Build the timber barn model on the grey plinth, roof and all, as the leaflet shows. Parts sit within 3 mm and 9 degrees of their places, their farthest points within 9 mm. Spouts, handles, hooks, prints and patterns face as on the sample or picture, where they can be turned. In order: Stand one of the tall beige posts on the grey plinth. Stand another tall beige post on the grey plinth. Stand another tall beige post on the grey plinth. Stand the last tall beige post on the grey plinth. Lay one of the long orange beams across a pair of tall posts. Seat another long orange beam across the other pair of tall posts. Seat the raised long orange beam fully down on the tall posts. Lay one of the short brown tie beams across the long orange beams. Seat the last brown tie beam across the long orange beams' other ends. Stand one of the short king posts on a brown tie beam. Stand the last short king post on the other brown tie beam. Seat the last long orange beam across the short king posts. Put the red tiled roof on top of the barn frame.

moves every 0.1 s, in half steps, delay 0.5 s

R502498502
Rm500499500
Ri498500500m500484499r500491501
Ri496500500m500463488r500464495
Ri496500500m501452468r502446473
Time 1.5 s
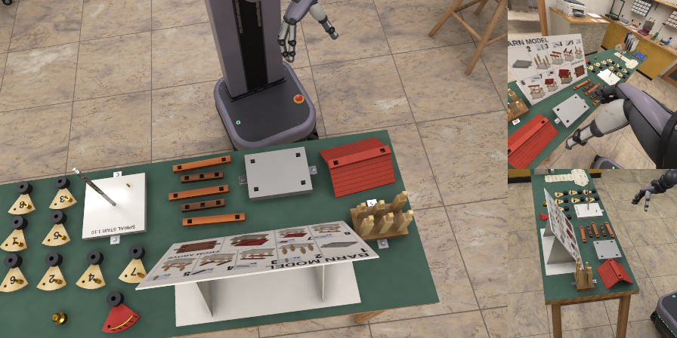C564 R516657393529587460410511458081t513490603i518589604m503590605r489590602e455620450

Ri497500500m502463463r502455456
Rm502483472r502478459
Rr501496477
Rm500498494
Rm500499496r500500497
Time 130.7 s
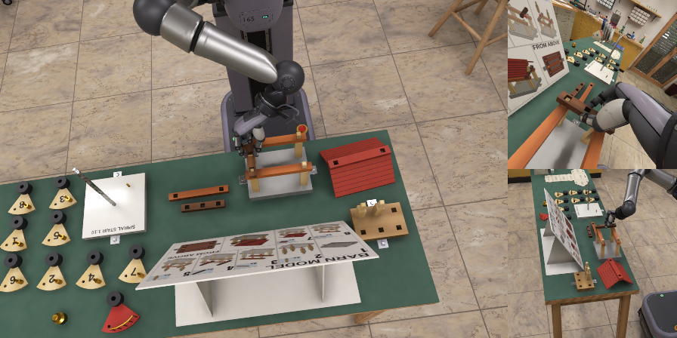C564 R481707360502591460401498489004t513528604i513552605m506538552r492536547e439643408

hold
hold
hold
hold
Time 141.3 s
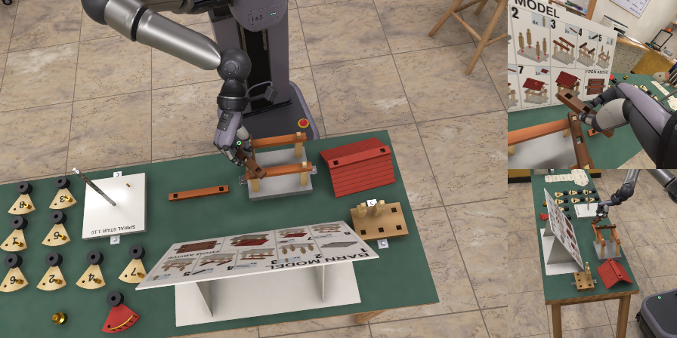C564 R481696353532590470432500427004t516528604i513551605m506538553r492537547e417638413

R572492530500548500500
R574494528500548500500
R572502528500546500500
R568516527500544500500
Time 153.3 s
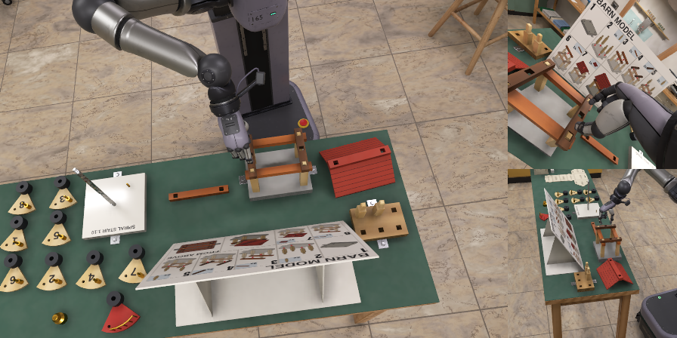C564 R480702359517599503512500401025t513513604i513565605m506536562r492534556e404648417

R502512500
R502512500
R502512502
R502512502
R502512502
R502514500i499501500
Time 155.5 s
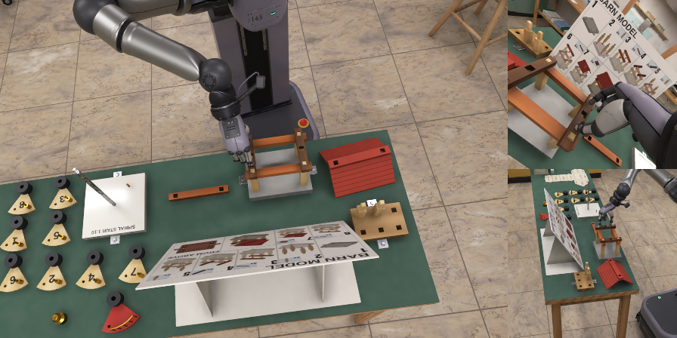C564 R481705359518598502513500401026t512513605i513566606m506536562r492534556e404649416

hold
R502496502500500500500t501497500
Rt500500499
hold
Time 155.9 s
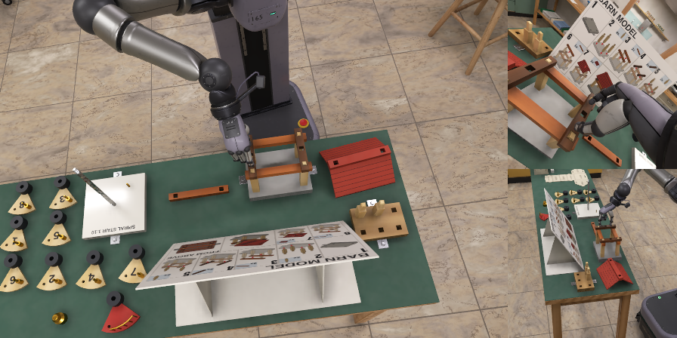C564 R481705359517598502513500401026t512513605i513567606m506536562r492534556e404649416

hold
R502482502
R508466499t499504500i499496500
R531456488500500494500t499505500
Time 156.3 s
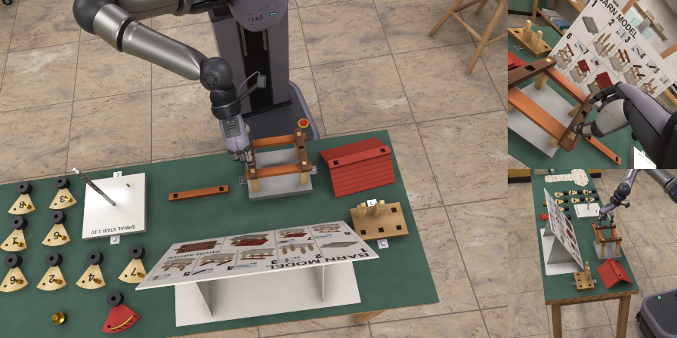C564 R481705359517599502512500401029t513510605i513568606m506536562r492534556e404648416

R558460476501500490500i500495499
R587476462501502484500t500504500i500494500
R606494454501502482500t500504500i500494500
R618506449502502480500
R622512447502502478500t500504500
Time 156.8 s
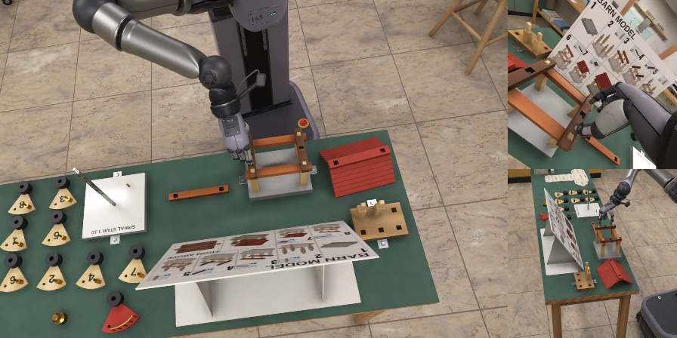C564 R481702359517599502512500401028t513511604i513567606m506536562r492534556e404648417

R622514447502502478500t500502500i500496499
R622514447502504476500t501508499i502490498m500500499r500500498
R622516447500504476500t500501500i500501500m499500501r500500499
R624516447500504478500
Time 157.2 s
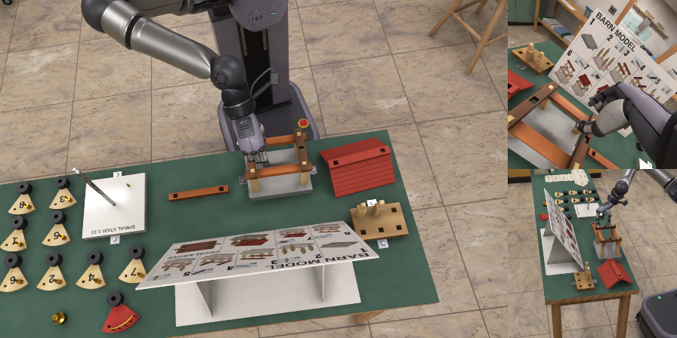C564 R492698354524597503512500401019t513517604i512560605m506536562r492534556e413644412

R624516447500502478500i499506501r500500501
R620518449502502478500
R604532456502502480500
R581548466499502484500
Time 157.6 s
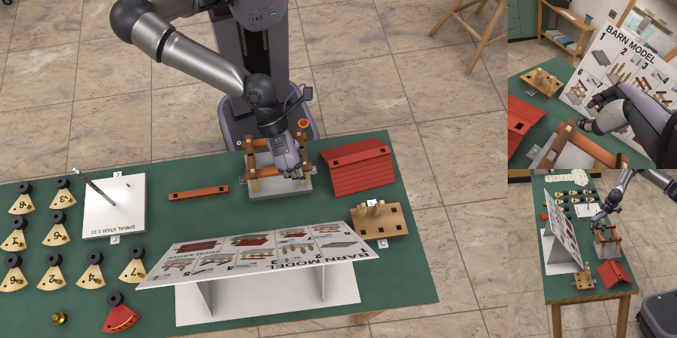C564 R515700344537593504510500400010t513522604i513553604m506536561r492534555e434646402

R552556478499502490500
R527552490
R508534497
hold
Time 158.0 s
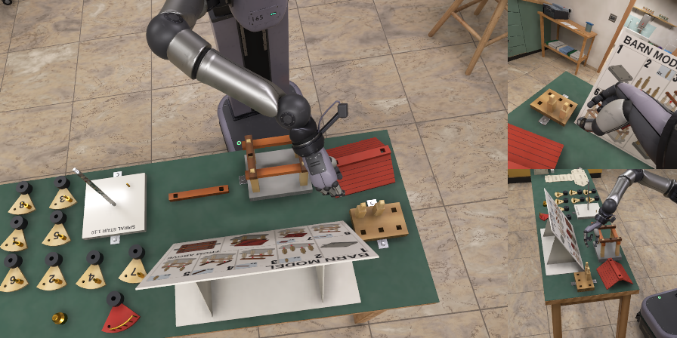C564 R535703335548588504509500400014t513521604i513558605m505536563r492534555e451654397

hold
hold
hold
hold
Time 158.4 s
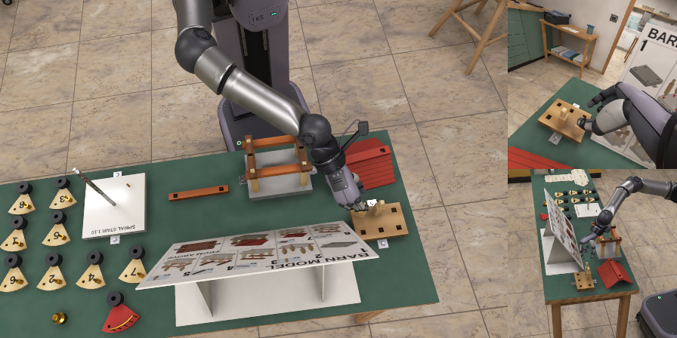C564 R543710331552585504508500400014t513521604i513558605m505536563r492534556e457660396

hold
hold
hold
R500498502
hold
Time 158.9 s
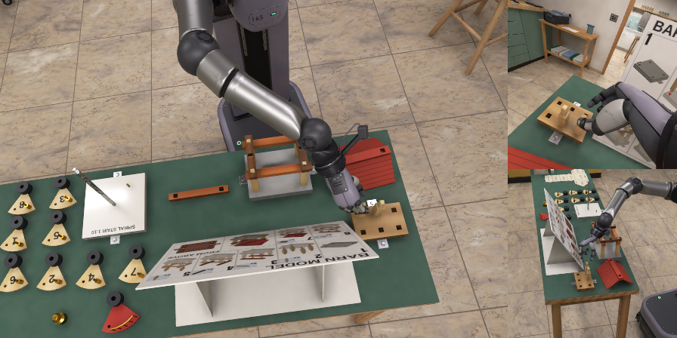C564 R543713331553585504508500400014t513521604i513558605m505536563r492534556e458661395

hold
R500510502
R500522502
R500534502
R500538502
R500534502
R500528502
R502516502
hold
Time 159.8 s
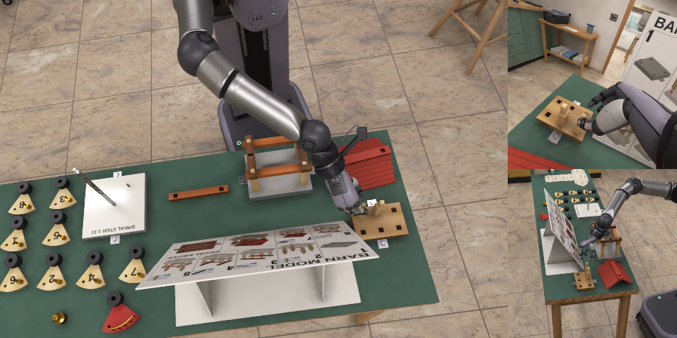C564 R543716331553585504508500400014t513521604i513558605m505536563r492534556e458662395

hold
Rt500504500i500496500
Rt500505500i500495500
Ri500495500
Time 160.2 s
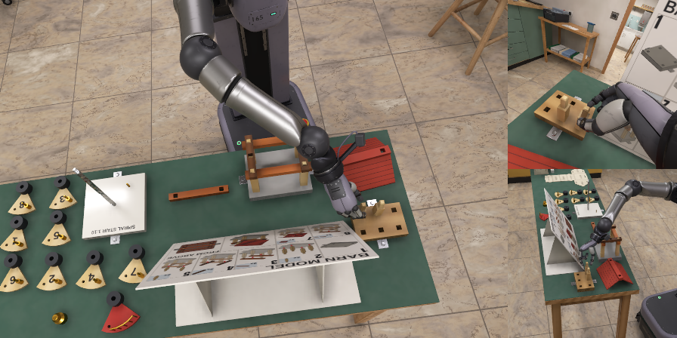C564 R543720331553585504508500400014t513521604i513558605m505536563r492534556e458664395

Rt500504500i500495500
Rt500504500i501495500
Ri501494500
Rt500504500i501494500
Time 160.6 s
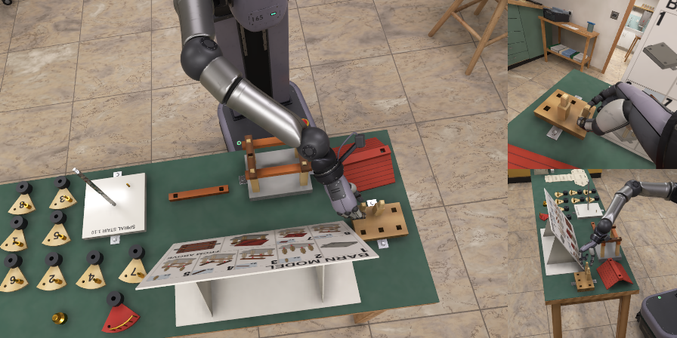C564 R543721331553585504508500400010t513523604i513556605m505536563r492534556e459664395

Rt499504500i500494500
Rt500501500i500498499
Rt501505498i501494497m500500498r500500499
Rt501508497i502491496m501500497r500500497
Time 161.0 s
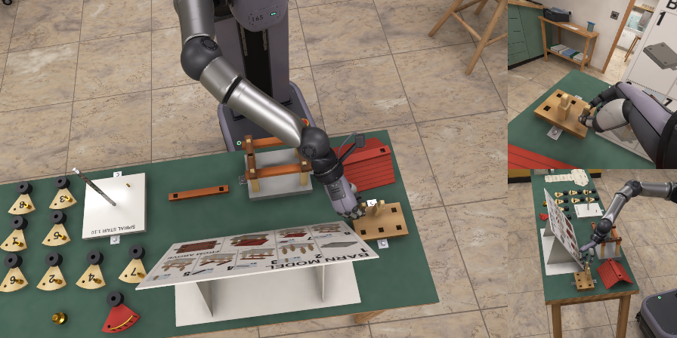C564 R543721331553585504508500400003t513528604i514550606m505536563r492534556e459664395

Rt501509497i501492497
Rt501509497i501492497m500500497
Rm500500497r500500498
Rr500500498
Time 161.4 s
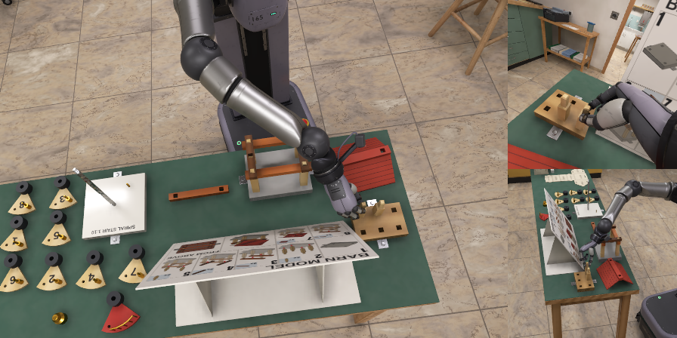C564 R543721331553585504508500400001t513528605i514547606m505536562r492534555e459664395

Rm500500497r500500498
hold
R500490504m500500497r500500498
R500478504
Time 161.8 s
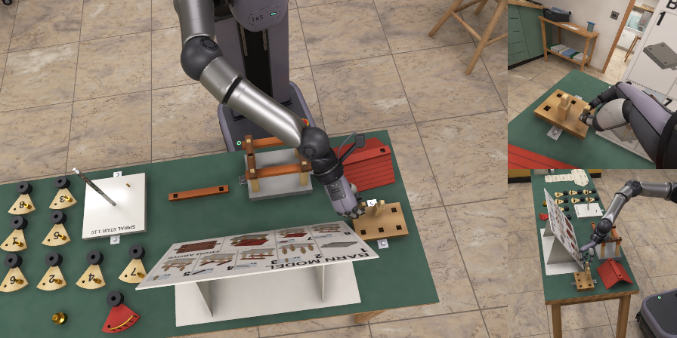C564 R543721331553585504508500400000t513529604i513547605m505536559r492534553e459664395

R500458502
R500442502m500501498r500501498
R498424504
R494410506
R477404512
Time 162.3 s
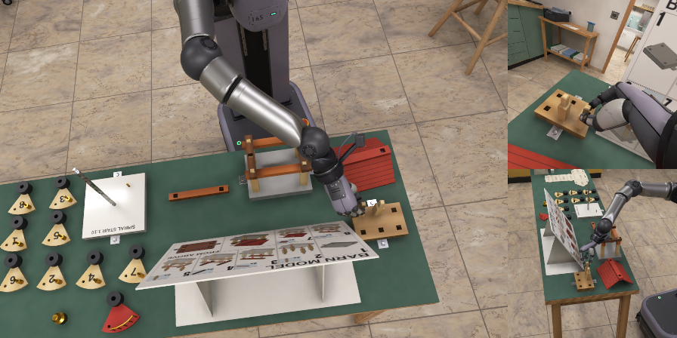C564 R543721331553585504508500400000t513529604i514547605m505537555r492534550e459664395

R454408525t500508498r500501499
R427418535
R406430545500502500500
R392442552
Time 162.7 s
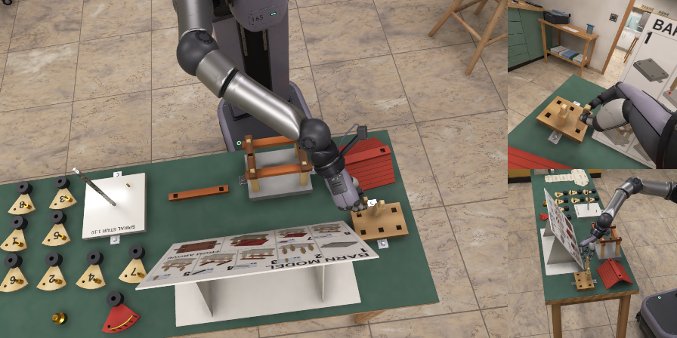C564 R543710331553585504508500400001t513529604i514547605m505538553r492535548e457659396

R383450555
R379454557
R379456557502500500500
R379456557
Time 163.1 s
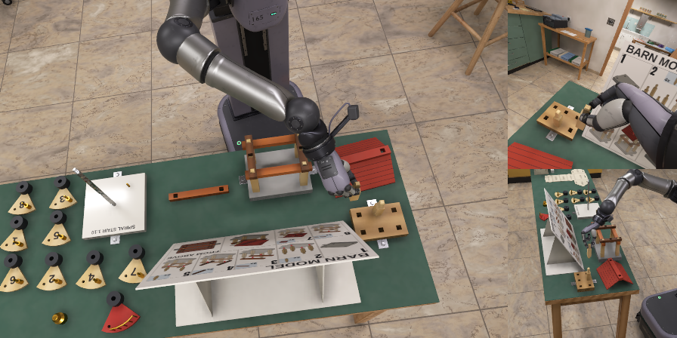C564 R535697334553585503507499400001t512529604i514547605m505538553r492536547e449652397

R379458557502502500500
R379458557
R381460557
R390476554
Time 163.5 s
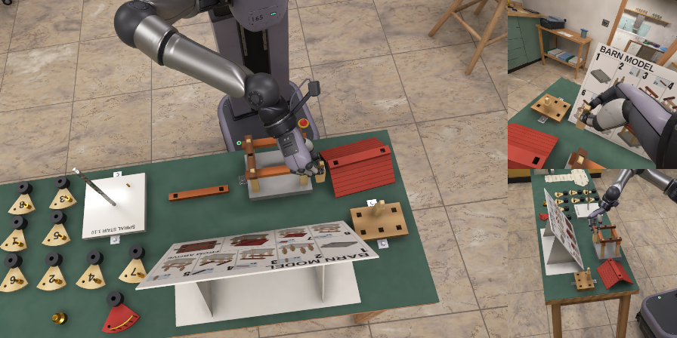C564 R514688344553585503506499400001t512529604i514547605m505538553r492536547e424645405

R404508547
R429534533
R458548519
R483542509500500502500t501509497
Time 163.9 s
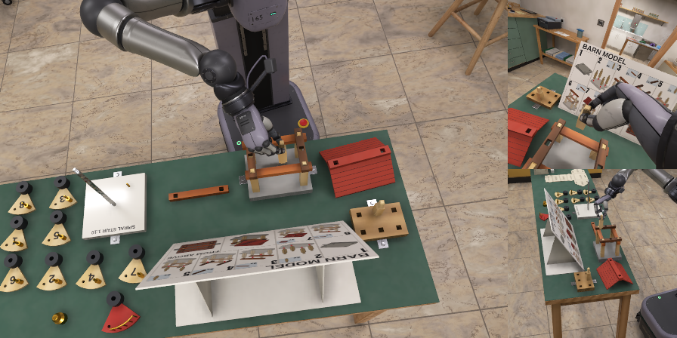C564 R494681353553584502505500400001t512529604i514547605m505538553r492536547e405648416

hold
hold
hold
hold
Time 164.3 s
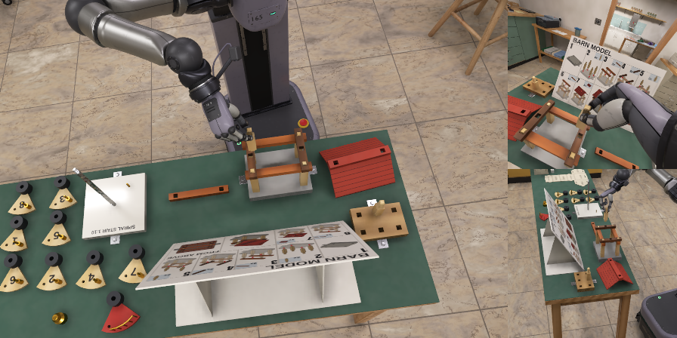C564 R480684359553585503505500400001t512529604i514547605m505538553r492536547e393657423

hold
hold
R502500500
hold
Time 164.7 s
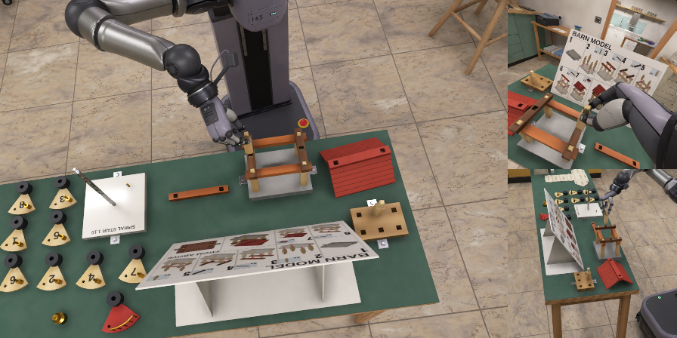C564 R480687359553585503505500400001t512529604i513547605m505538553r492536547e393658424

hold
R504502500
R504504498504500500500
R504508498504498500500
R504510498504498500500
R502512498
R502512500502500500500
R502512500
R502512500
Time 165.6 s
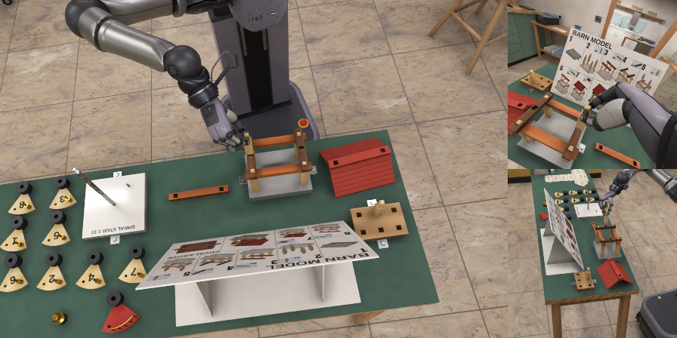C564 R480688359553585503505501400001t512529604i513547605m505538553r492536547e393658423

R502512500
R502512502
R502514502
R502516502
